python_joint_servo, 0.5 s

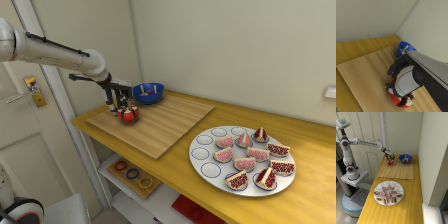R joints -48 1 112 -13 35 -1, 435 434 65, -1 0 -100, 72 69 -1, 29, tips 22 41 177, 34 91 178, 9 92 178, -14 57 94, -30 56 84. Torso joints 333. Base. Camera 282 -365 452, 41 77 -48, 86 -51 -9
arm.servo_j([-0.835, 0.025, 1.960, -0.235, 0.603, -0.021])
arm.gripper.move(0.029)
arm.move_thumb(0.022, 0.041, 0.177)
arm.move_index(0.034, 0.091, 0.178)
arm.move_middle(0.009, 0.092, 0.178)
arm.move_ring(-0.014, 0.057, 0.094)
arm.move_little(-0.030, 0.056, 0.084)
torso.move(0.333)
base.move(0.000, 0.000, 0.000)

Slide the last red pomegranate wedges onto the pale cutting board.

arm.servo_j([-0.675, -0.021, 2.008, -0.053, 0.604, -0.310])
arm.move_thumb(0.021, 0.042, 0.176)
